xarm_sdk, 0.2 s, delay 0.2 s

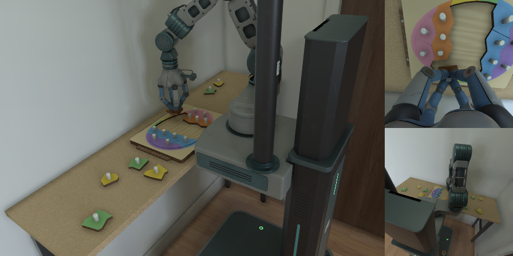R 412 -44 877, 0 1 -100, 64 77 0, 8, tips 0 -14 157, 14 0 157, 0 13 158, -14 0 157. Base. Camera -339 800 1454, 53 -67 -52, -81 -58 -8
arm.set_servo_cartesian([412.3, -44.0, 876.5, 179.8, -0.3, 140.3])
arm.set_gripper_position(44)
arm.move_thumb(0.0, -13.8, 157.5)
arm.move_index(13.7, 0.0, 156.7)
arm.move_middle(0.0, 13.5, 158.0)
arm.move_ring(-14.3, 0.0, 156.9)
base.move(0.0, 0.0, 0.0)

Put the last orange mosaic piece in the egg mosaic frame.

arm.set_servo_cartesian([409.2, -57.2, 854.7, 180.1, 0.0, 142.7])
arm.set_gripper_position(0)
arm.move_thumb(0.0, -5.2, 153.5)
arm.move_index(3.7, 0.0, 151.7)
arm.move_middle(0.0, 0.0, 151.0)
arm.move_ring(-2.7, 0.0, 151.1)
